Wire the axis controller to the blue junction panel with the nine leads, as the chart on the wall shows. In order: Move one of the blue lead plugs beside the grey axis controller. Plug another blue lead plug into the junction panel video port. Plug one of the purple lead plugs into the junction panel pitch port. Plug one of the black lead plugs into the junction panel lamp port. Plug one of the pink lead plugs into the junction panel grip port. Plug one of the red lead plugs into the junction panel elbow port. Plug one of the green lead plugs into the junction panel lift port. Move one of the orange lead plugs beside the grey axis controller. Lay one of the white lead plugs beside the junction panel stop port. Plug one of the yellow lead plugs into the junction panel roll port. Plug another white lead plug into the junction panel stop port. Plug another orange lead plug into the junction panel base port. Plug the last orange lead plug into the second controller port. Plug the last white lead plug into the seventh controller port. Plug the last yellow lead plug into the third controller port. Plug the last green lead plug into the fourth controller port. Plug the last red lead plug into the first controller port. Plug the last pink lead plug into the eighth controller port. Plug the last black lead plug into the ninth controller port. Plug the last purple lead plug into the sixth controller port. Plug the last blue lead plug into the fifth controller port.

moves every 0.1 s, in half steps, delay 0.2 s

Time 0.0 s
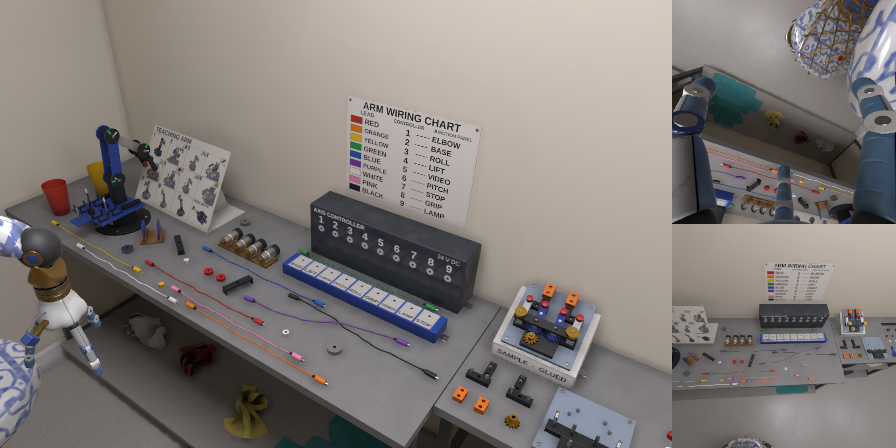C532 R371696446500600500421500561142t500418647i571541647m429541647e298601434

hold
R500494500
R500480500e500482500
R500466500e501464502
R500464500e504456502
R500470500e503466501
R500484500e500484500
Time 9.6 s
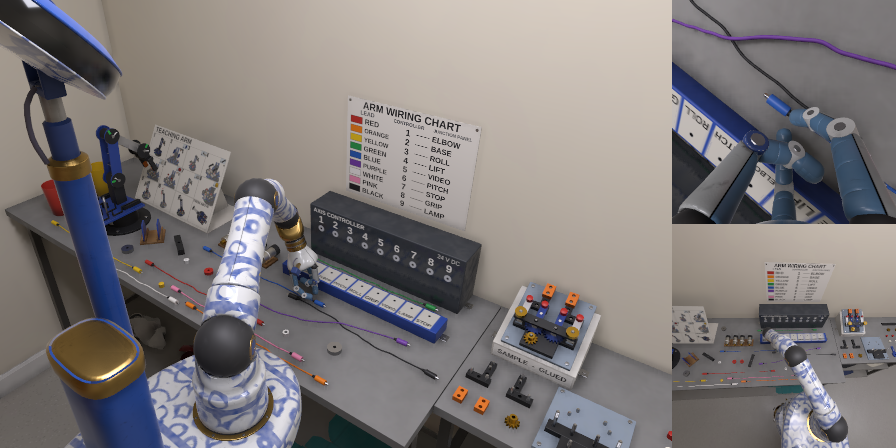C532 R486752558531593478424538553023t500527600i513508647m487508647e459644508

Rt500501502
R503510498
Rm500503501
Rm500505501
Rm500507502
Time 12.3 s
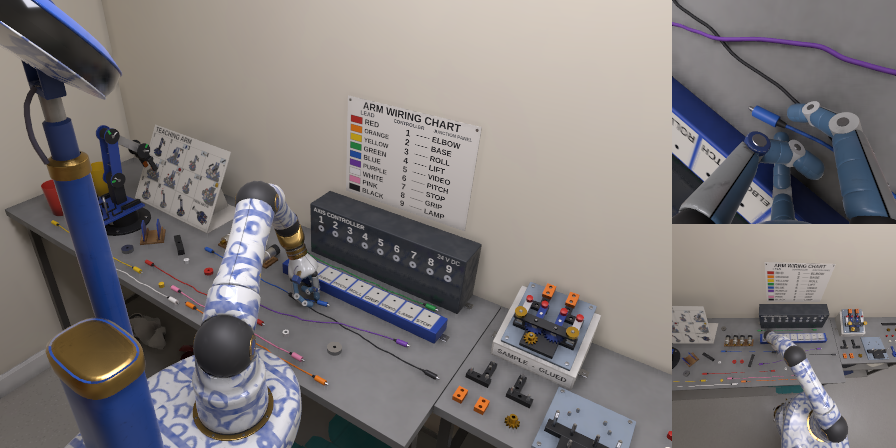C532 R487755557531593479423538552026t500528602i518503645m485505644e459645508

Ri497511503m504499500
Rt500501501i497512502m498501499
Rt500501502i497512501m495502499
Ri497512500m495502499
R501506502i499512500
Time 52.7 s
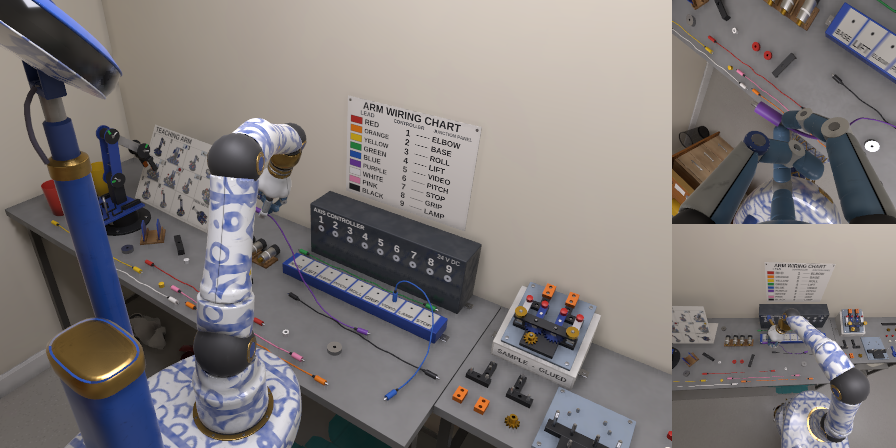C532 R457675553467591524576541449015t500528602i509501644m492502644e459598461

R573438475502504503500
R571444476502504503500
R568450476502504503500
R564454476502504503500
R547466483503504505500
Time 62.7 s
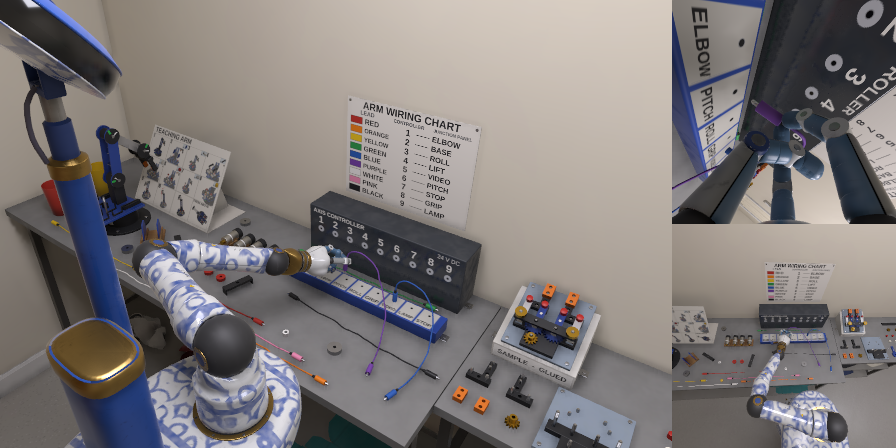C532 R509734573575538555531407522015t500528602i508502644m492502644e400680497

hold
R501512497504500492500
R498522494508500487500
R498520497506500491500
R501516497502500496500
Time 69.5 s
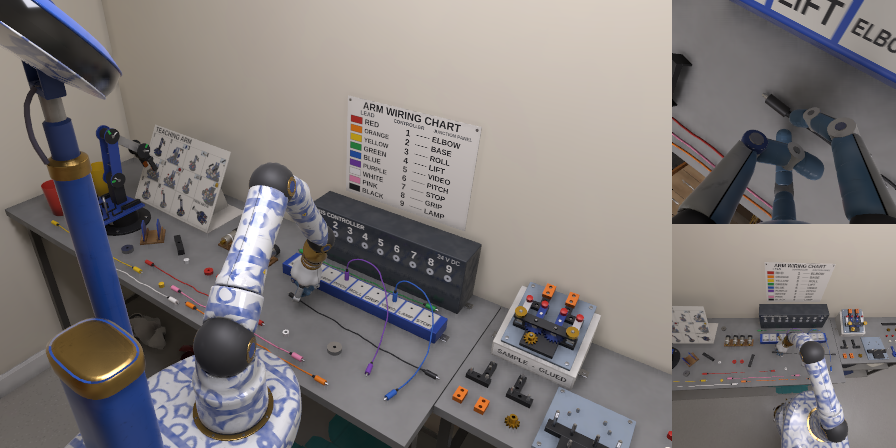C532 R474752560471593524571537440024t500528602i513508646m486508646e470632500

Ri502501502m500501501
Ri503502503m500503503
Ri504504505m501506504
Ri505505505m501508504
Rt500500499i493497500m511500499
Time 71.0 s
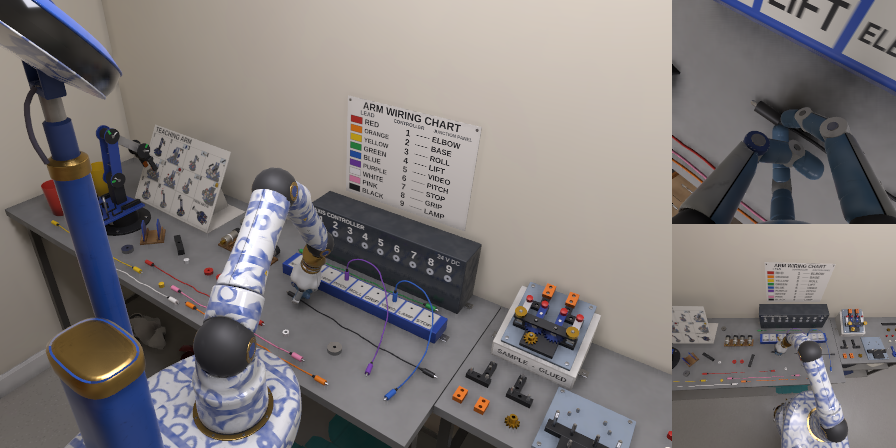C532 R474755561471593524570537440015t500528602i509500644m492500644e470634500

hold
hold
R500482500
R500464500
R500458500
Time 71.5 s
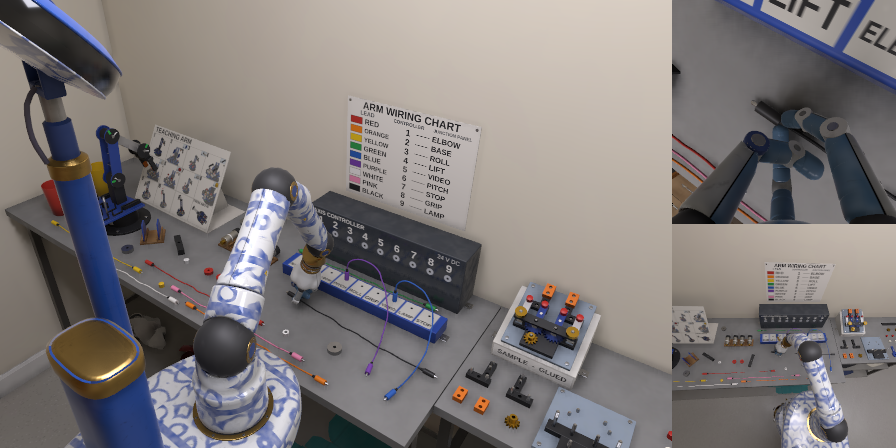C532 R474754561471593524570537440015t500528602i508501644m491501644e470632500

R500464500
R500478500
hold
hold
hold
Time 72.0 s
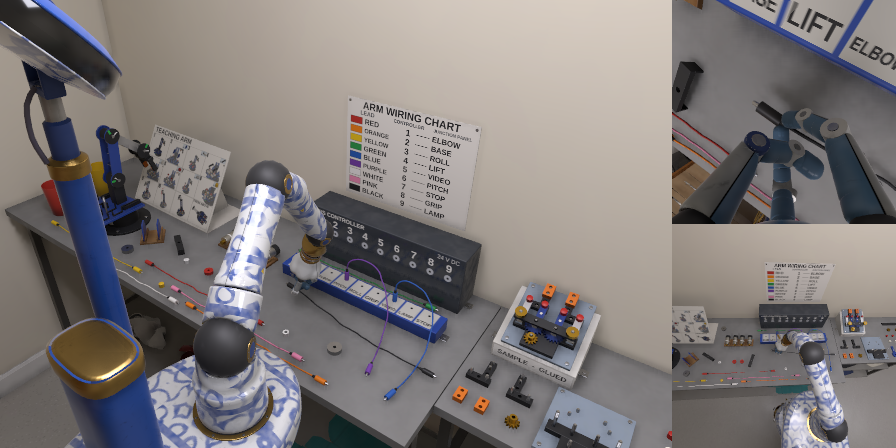C532 R474747561471593524570537440015t500528602i508501644m491502645e468628497

R500482500
R498458501
R497424502
R496394505
R495376503
R495372503
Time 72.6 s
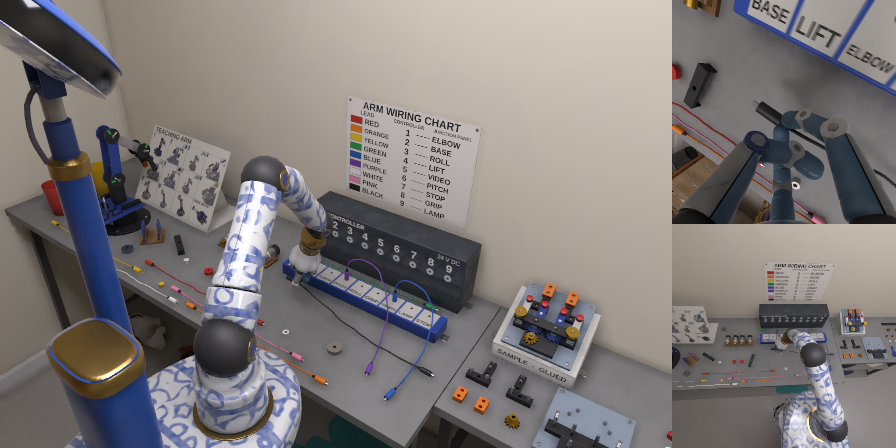C532 R473734561472593524570537440015t500528602i508501644m491502645e464619491

R495372503500498500500
R495372503501492497500
R492374503502482492500
R493380500505470487500
R493394493508460483500
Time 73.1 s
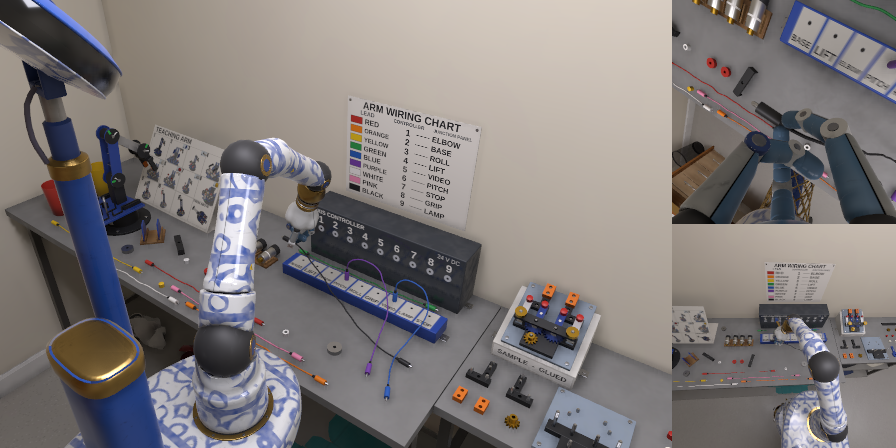C532 R472702562472593525573537442015t500528602i508501644m491502645e459609480

R494412487507454481500
R494428484507450481500
R497438481507450481500
R499440477505450479500
R499442474504450481500
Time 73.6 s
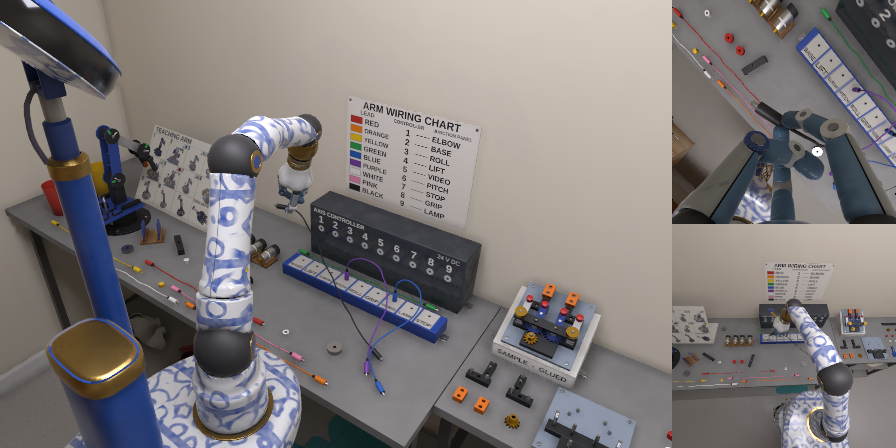C532 R470674559480595522595525481015t500528602i508502644m491502645e456601468

R502452474502450482500
R508462476502450482500
R510470476502450482500
R512474478502450482500
R514476478500450483500
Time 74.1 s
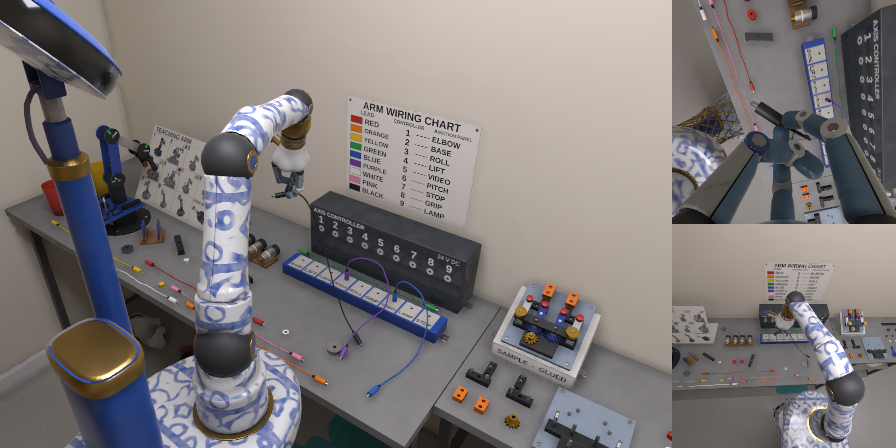C532 R471660551488598518596506529015t500528602i508502644m491502645e456598461

R516478477498450482500
R517482482498450482500
R514488486497452485500
R507494493499472491500
R503498498499492496500
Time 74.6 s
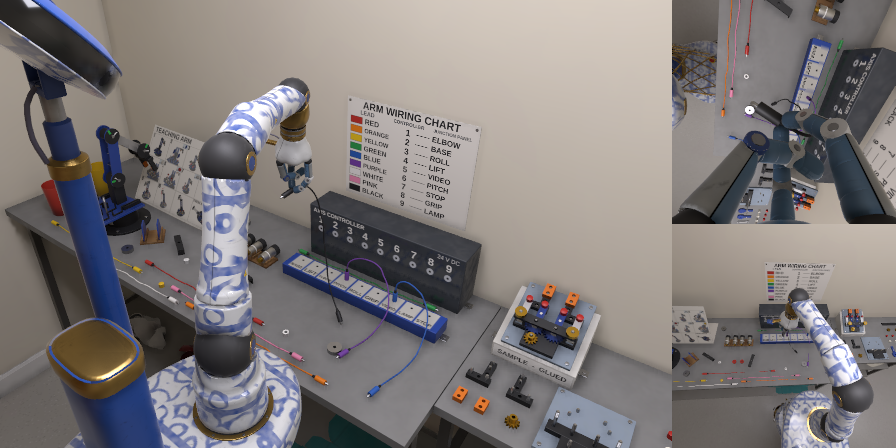C532 R476655546497599515570491570015t500528602i508502644m491502645e456597458

hold
hold
hold
hold
R507484496498478494500
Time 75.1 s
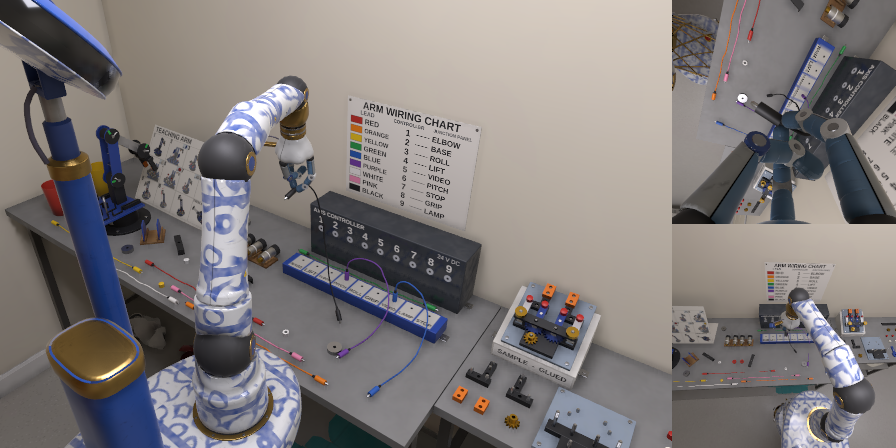C532 R477654545499599515564489576015t500528602i508502644m491502645e456597457

R513462491497456488500
R515436490494450484500
R513420491494448484500
R510430491493448486500
R507452488492450484500
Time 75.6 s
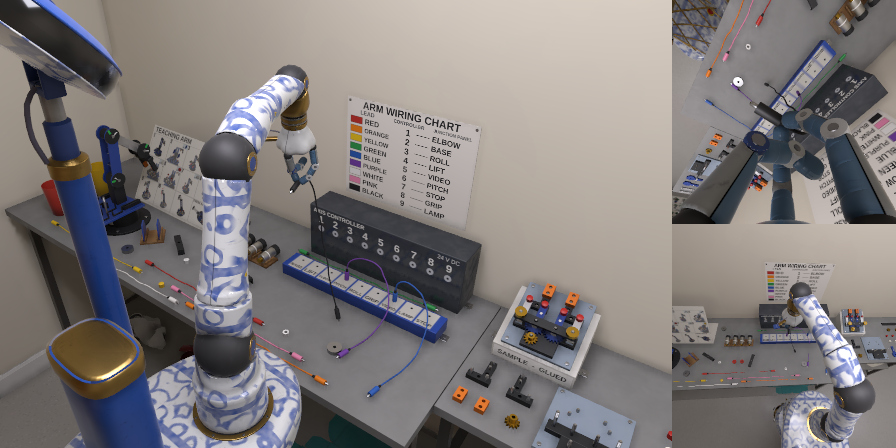C532 R479644543504599513536487592015t500528602i508502644m491502645e457597458

R500476486492450484500
R496490483490448485500
R497496485488448486500
R497496488488450486500
R495496489487450487500
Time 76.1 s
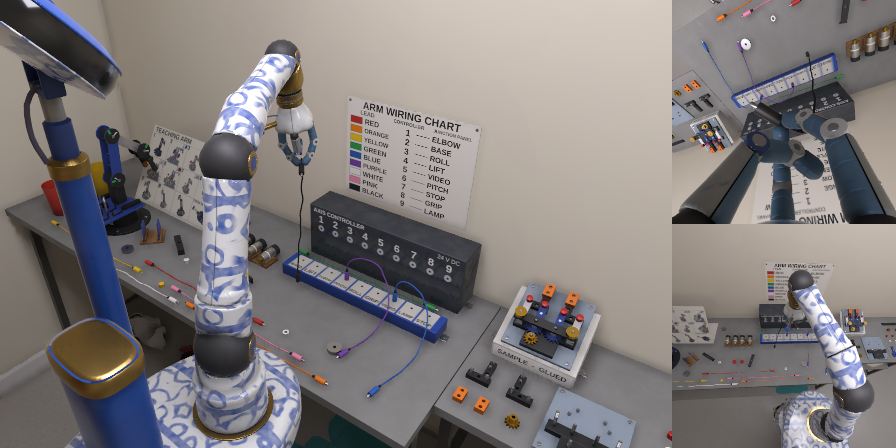C532 R480634539513599509485493599015t500528602i508502644m491502645e456597457

R492494488487450487500
R492494491487450487500
R491494494485450488500
R492494496483452490500
R492496498483452490500
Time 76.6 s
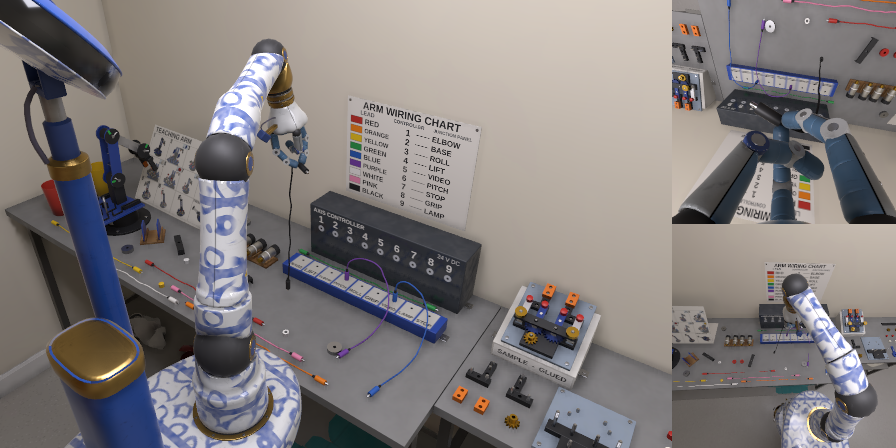C532 R479633536522597506441508580015t500528602i508502644m491502645e455596456

R494500502482450488500e489502505
R495506503483454490500
R496506505489472495500
hold
R502498499
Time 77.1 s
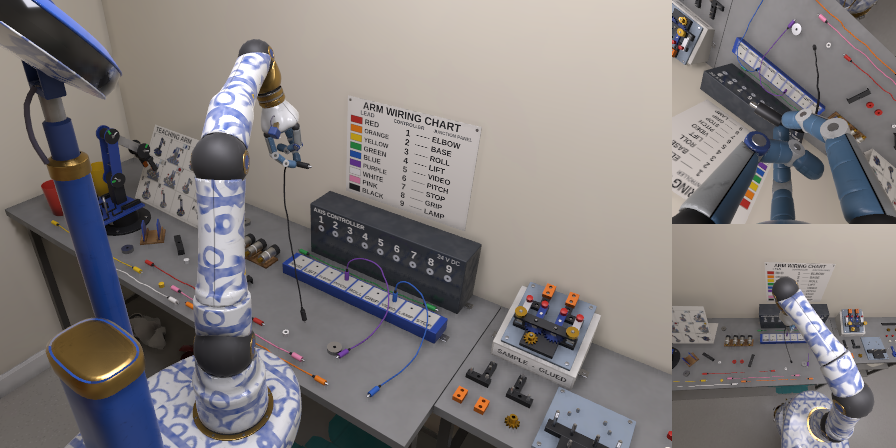C532 R477633536530595503414525544015t500528602i508502644m491502645e453596457

R502498499502500499500
hold
hold
hold
hold
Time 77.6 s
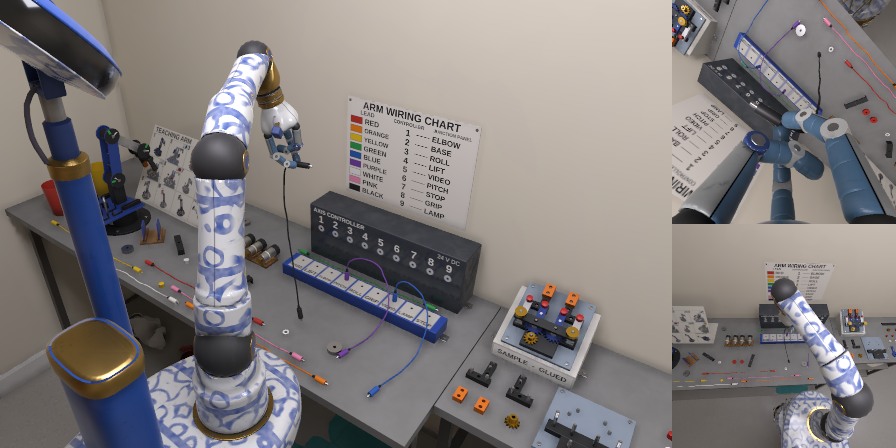C532 R477633536530595503413526543015t500528602i508502644m491502645e453596457

hold
hold
hold
hold
R502526506491480497500
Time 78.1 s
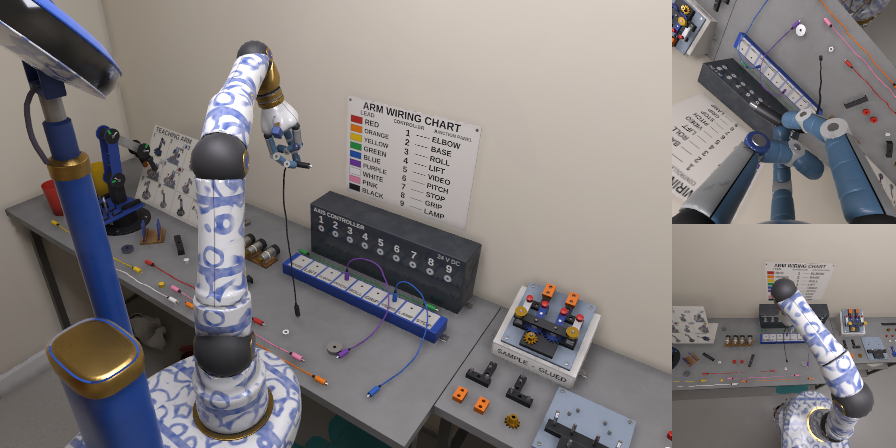C532 R477633537530595503413526543015t500528602i508502644m491502645e453596457

R502554513483460492500
R501566516482456491500
R502562513482458491500
R501546509487468495500
R500528507491480497500
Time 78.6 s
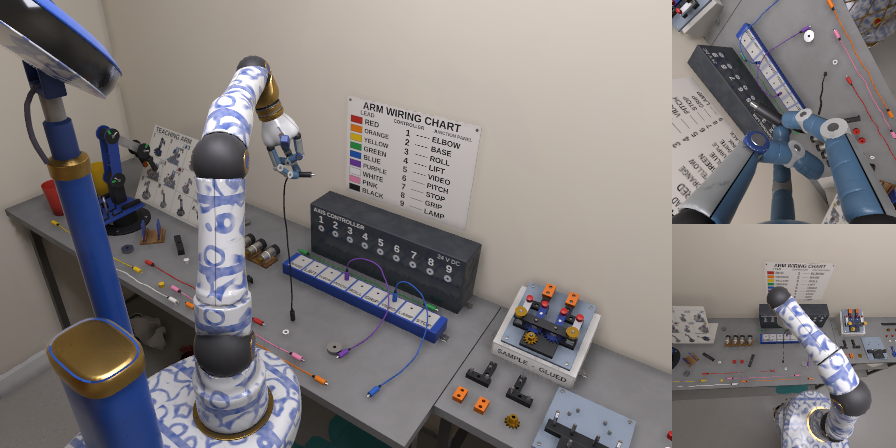C532 R478643539534594501408534519015t500528602i508502644m491502645e453597458

hold
R500502500500498500500
hold
hold
hold
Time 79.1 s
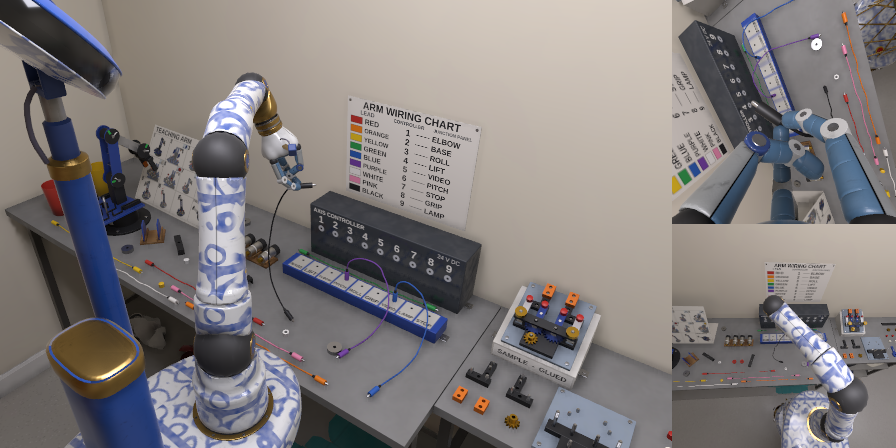C532 R478650540537593500407537500015t500528602i508502644m491502645e453597459

R524520500
R552544501504502499500
R572560502517514500500
R579564500533528502500
R578566498548540506500
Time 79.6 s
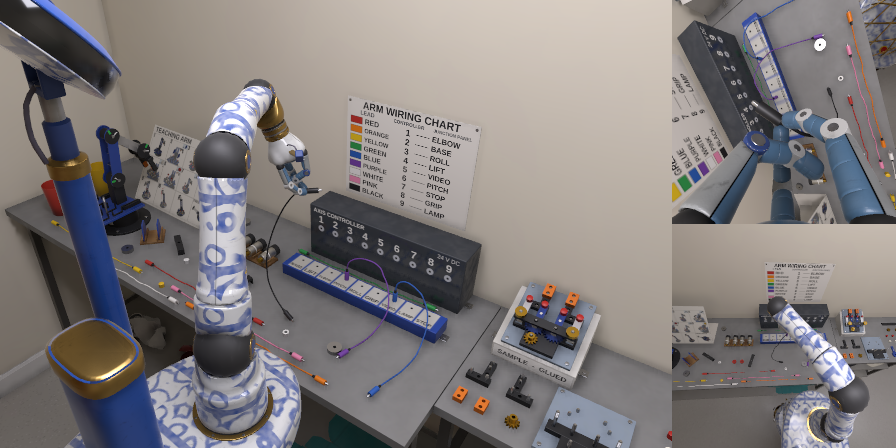C532 R486657541537593502407537503015t500528602i508502644m491502645e455597459

R578566498557546510500
R577566496559548513500
R575564497562548516500
R574566499561546522500
R571564498558544526500
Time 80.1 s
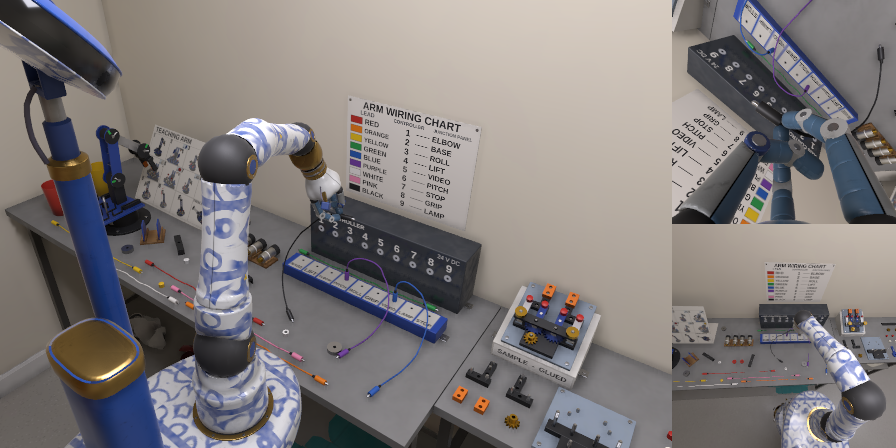C532 R507676542536588530417515553015t500528602i508502644m491502645e458595451

R564554498550536524500
R552542499539528519500
R537528497528520513500
R525518498518514509500
R516514499514508507500
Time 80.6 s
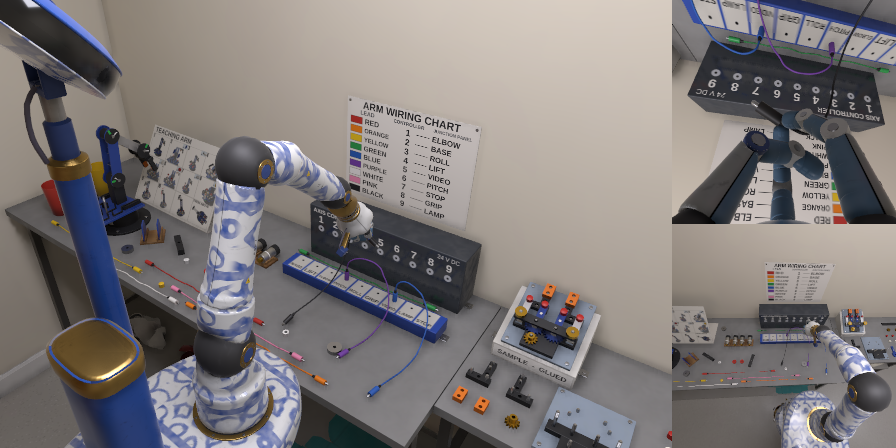C532 R524690543533576555441471575015t500528602i508502644m491502645e468596452

R511510502511506505500
R510508501509506506500
R508510502509504506500
R514514500509506506500
R517516500513508508500
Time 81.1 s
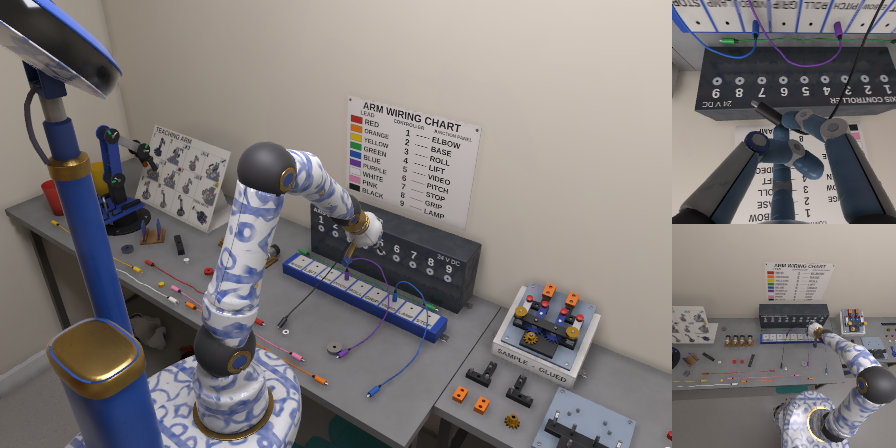C532 R528693543534572561449460576015t500528602i508502644m491502645e474598450

R524524500522512514500
R539532500528516520500
R549542501535520527500e641576437
R553548503543522531500
R560550503548522535500
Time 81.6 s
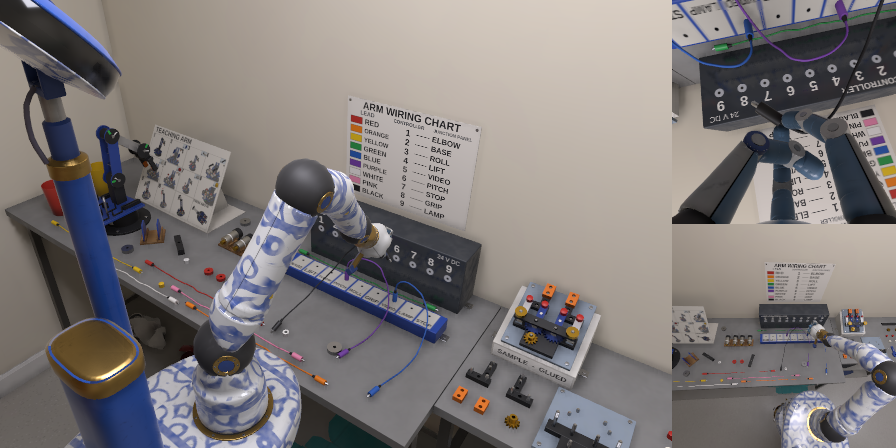C532 R536700543532564570465440572015t500528602i508502644m491502645e501608440

R562556502547520538500
R566566501545516538500
R566576501540514534500
R547586502524508522500
R524590503511502509500
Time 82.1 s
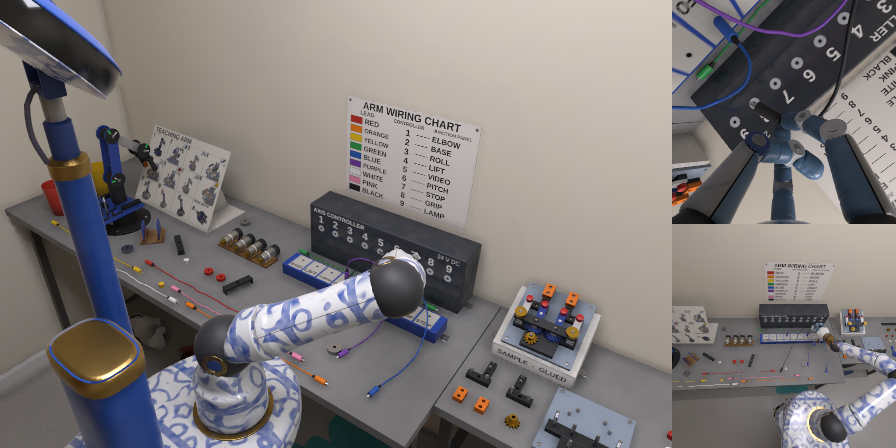C532 R554715544529543586504410543013t500528602i507502644m493502644e532654418

R504582502
R494568494
R482540481e496544476
R475516471
R484504480
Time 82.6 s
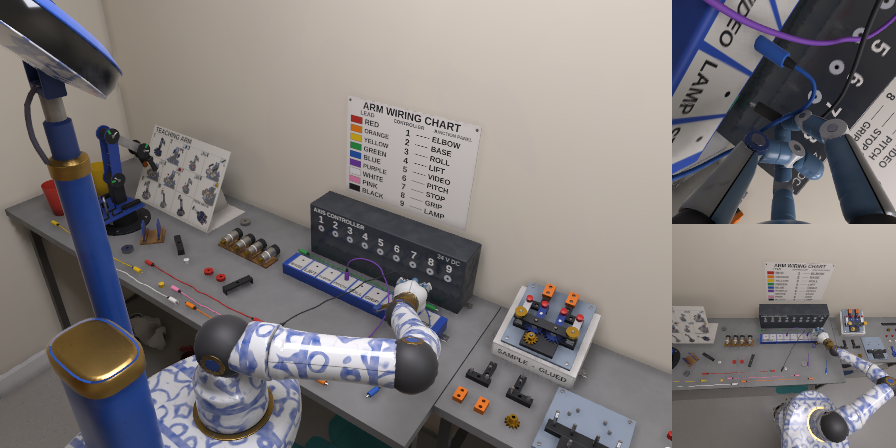C532 R559734544528538588511407536013t500528602i506502644m493502644e535675415

hold
hold
hold
hold
hold
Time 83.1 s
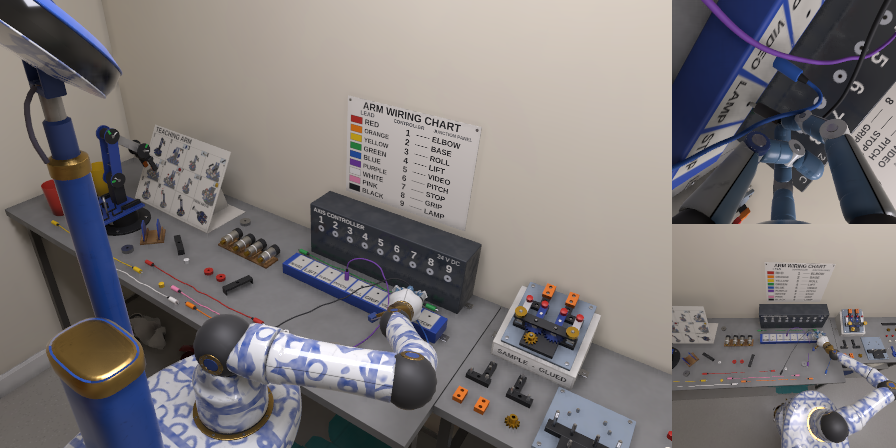C532 R556736540528538588511407536013t500528602i507502644m493502644e534678411

hold
hold
hold
R502500496511500512500
R506500491519500521500
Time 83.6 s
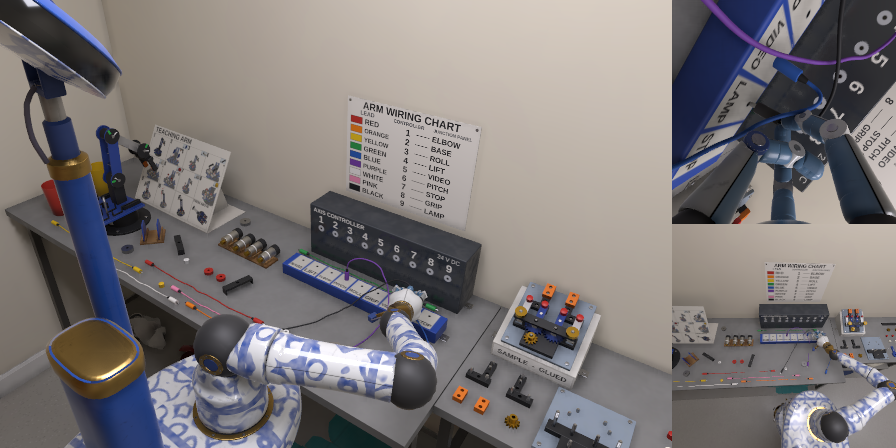C532 R556736540528538588511407536013t500528602i507502644m493502644e534678411

R507504488516500516500
R503508493507500507500
R501512497504500502500
R501514497
R502512499
